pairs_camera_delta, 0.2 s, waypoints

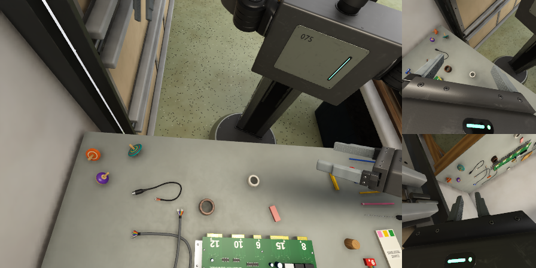R -174 -354 585, -7 97 23, 95 13 -28, 28. L 295 49 436, -68 -19 71, 73 -28 63, 110. Camera 724, 9 -43 -90

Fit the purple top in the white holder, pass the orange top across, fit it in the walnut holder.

R: position x=+2 y=+26 z=+51 rotation rx=-9.0 ry=+0.3 rz=-4.4 | L: position x=+0 y=+1 z=+0
